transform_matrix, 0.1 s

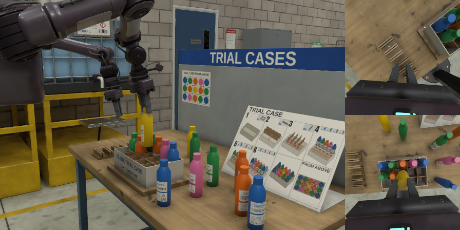R 501 44 1088, 20 3 -98, 14 -99 0, 25. L 487 358 1017, 17 -12 -98, -57 -82 0, 18. Base. Camera 73 -1027 1290, 44 88 -19, 89 -45 1
right matrix: 0.969 0.141 0.204 0.501 0.139 -0.990 0.028 0.044 0.206 0.001 -0.979 1.088; gripper: 0.025
left matrix: 0.806 -0.567 0.171 0.487 -0.555 -0.824 -0.117 0.358 0.207 -0.001 -0.978 1.017; gripper: 0.018
base: 0.000 0.000 0.000

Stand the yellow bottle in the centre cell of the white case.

right matrix: 0.968 0.142 0.209 0.500 0.140 -0.990 0.024 0.043 0.210 0.005 -0.978 1.068; gripper: 0.020
